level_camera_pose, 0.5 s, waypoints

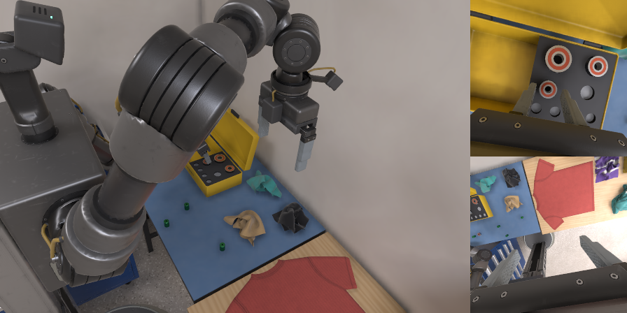R 102 417 521, 0 100 0, 52 0 -85, 110. L -101 974 1132, 28 95 16, 51 0 -86, 45. Base. Camera 1072, 2 65 76, 100 -3 0
R526604380500600500552500415110 L475744533528595516551500414045 B500500500

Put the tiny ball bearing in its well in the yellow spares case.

L474738532528595517551500414045
